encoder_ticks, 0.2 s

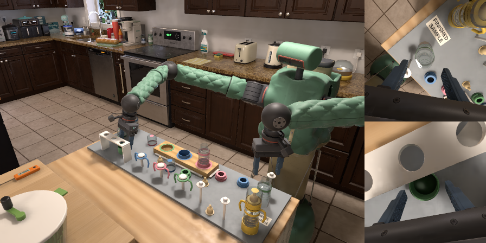R joints 121 62 -121 90 95 -74 37, 858 -539 51, 25 -4 -97, -18 -98 0, 74. L joints 125 36 -114 98 -63 84 -86, 779 139 162, 0 0 -100, 63 -77 0, 65. Torso joints 483. Base. Camera 1521 376 721, -69 -57 -45, -63 77 -1
3420,2748,673,3078,3128,1206,2463,74,3474,2454,748,3162,1336,3005,1072,65,483,0,0,2048

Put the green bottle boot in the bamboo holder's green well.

3409,2740,676,3062,3128,1214,2457,74,3474,2454,748,3162,1337,3005,1072,65,484,0,0,2048
